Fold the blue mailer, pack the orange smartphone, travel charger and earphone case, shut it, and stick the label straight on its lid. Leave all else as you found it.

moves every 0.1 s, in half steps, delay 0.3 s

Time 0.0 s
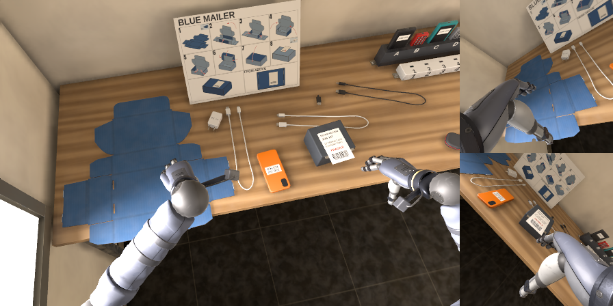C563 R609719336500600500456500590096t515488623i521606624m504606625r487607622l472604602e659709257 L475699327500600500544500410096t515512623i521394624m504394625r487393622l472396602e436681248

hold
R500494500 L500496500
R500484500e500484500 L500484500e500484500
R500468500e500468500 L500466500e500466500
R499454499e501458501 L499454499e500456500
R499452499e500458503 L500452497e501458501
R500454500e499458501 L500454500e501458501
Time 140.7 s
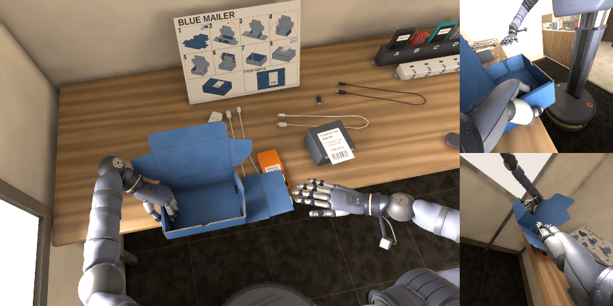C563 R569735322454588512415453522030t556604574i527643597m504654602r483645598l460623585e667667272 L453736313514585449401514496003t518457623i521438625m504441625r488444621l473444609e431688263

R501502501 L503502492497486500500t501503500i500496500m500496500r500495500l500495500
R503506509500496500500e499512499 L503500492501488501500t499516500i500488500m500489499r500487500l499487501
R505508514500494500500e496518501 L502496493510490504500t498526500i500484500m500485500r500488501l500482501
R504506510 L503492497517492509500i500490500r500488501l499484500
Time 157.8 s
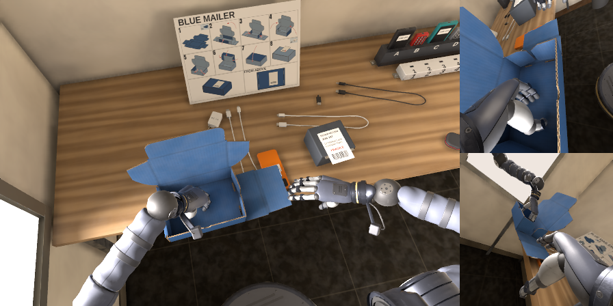C563 R560733328454588508413453514096t515488623i521605624m504606625r487607622l472605602e663672282 L476739320488598487433482428047t515484625i521422625m504422625r488422621l472420609e421694244

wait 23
Li499489500
hold
hold
hold
hold
Lm499500500
Li500489501
hold
hold
hold
hold
hold
Lm501499500
hold
hold
hold
Lm500500501
Li499490502
hold
hold
hold
Lm500500499
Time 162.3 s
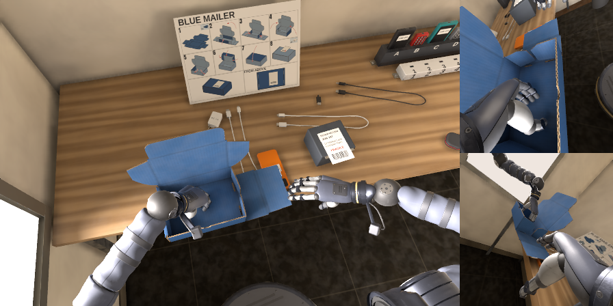C563 R560733328454588508413453514096t515488623i521605624m504606625r487607622l472605602e663672282 L476739320488598487433483428047t515484625i521423626m504422626r488422621l472420609e421694244

Li500489500
hold
Li500488500
hold
hold
hold
Li499489500
hold
hold
hold
hold
hold
hold
Li500489501
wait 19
Li499489502
hold
hold
hold
Li500488500
hold
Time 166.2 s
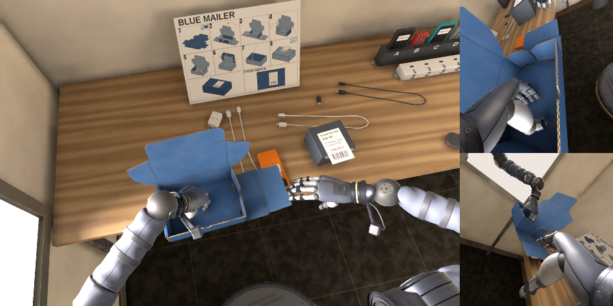C563 R560733328454588508413453514096t515488623i521605624m504606625r487607622l472605602e663672282 L476739320488598487433483428047t515484625i521423626m504422625r488422621l472420609e421694244

hold
Li500488499
hold
hold
hold
Li499489501
hold
Lm499500501
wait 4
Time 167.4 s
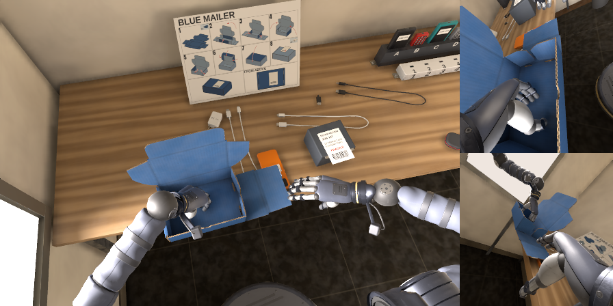C563 R560733328454588508413453514096t515488623i521605624m504606625r487607622l472605602e663672282 L476739320488598487433482428047t515484625i521422625m504422625r488422621l472420609e421694244

Li500489502
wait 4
R503524480503510509500t500510501i500491501m500493500r500494500l500496502 Li500489500m501500499
R509546458505518517500t500516501i500485501m500487500r500488500l500491505
R515556449504522518500t500515501i500487500m500487500r500488500
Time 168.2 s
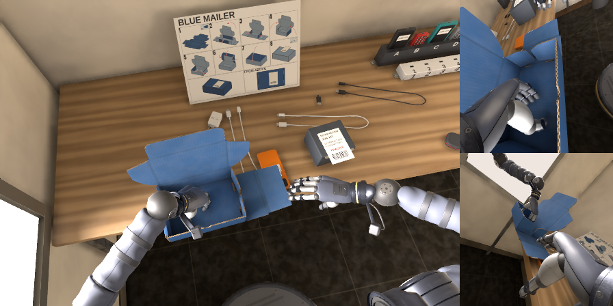C563 R560733328454588508413453514096t515488623i521605624m504606625r487607622l472605602e663672282 L476739320488598487433483428047t515484625i521423626m503422626r488422621l472420609e421694244

R512556455504524518500t500513500i500489500m500487500r500488500l500494503 Li499488500
R498562469505526514500t500513500i500488500m500488500r500488500l500490503
R480564483504528510500t500511500i500489500m500488500r500488500l500489502
R468566495503530509500t500505500i500495500m500495500r500490500e431580420
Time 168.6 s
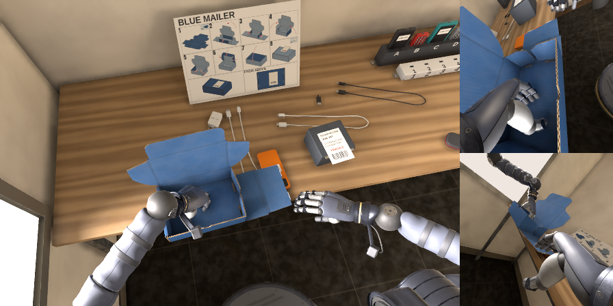C563 R562743318444581519423441525069t515505624i521589625m504591625r487592622l472596607e662689256 L476739320488598487433483428047t515484625i521422625m504422625r488422621l472420609e421694244

R462568504504530507500t500503500i500497500m500495500r500495500l500494500e419578428
R459566506503530506500t500502500i500498500m500499500r500497500l500495500
R457562508503532506500t501516498i500490499m500496500 Li500489501
R462544509503538503500t500503500i500498500m500499500
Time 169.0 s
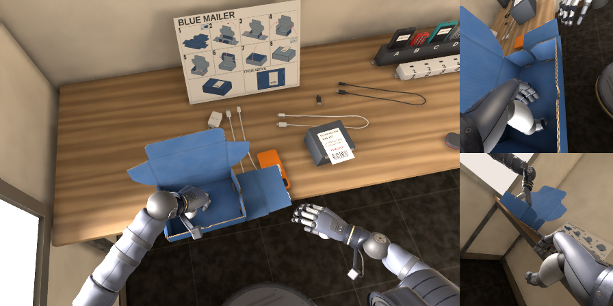C563 R557757316444576534435434539049t515515624i521579625m505580625r488579622l472584609e647707237 L476739320488598487433482428047t515484625i521422625m504422625r488422621l472420609e421694244

R470524512501544501500t500497500i500502500m499499500
R476508515500548500500
R480494517500548500500e364506428
R487474513500530500500t500498500e436496462
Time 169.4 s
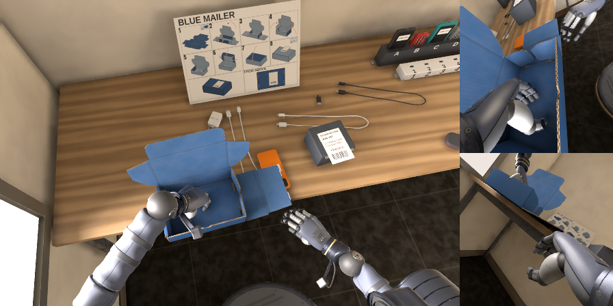C563 R549767318454573550451432554040t515521624i521575625m504578625r488578622l472580609e621719219 L476739320488598487433482428047t515484625i521422625m504422625r488422621l472420609e421694244

R496458507499506499500e523494500
R500450506499492499500e569494522
R500448506500490500500e580492534 Li499490501
R496450507501484501500e588490551
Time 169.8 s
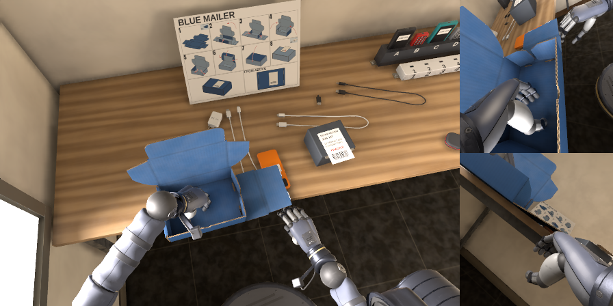C563 R547761320466573559463432563046t515517624i521577625m504578625r488578622l472580609e608719211 L476739320488599487433483428047t515484625i521421625m504422625r488422621l472420609e421694244

R491454508501476501500
R491460511503468503500m501500500
R490468513501460504500
R487470515501454504500 Li500490501
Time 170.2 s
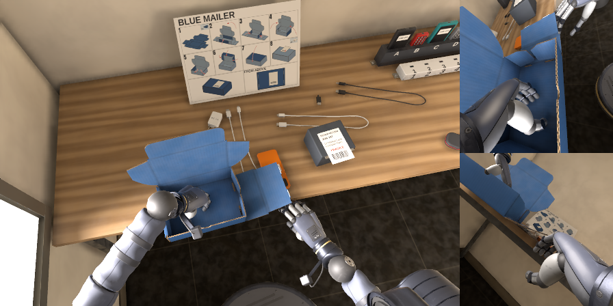C563 R546750321459572555456431558046t515517624i521577625m504577625r488578622l472580609e628717222 L476739320488598487433483428047t515484625i521422626m504422625r488422621l472420609e421694244

R487470515503454503500
R486472514503454503500e542470598
R480474511501454504500e524478591
R479476512500454503500m500501501
